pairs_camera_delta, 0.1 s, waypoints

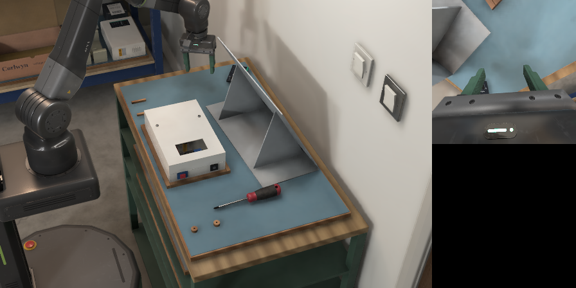R -53 -253 2162, 5 77 64, -97 -11 21, 74. Base. Camera 1370, 1 -75 -66

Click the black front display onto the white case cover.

position x=+49 y=-17 z=+53 rotation rx=+2.1 ry=-0.8 rz=-0.5 | base forward=+0 left=+0 turn_left=+0.0
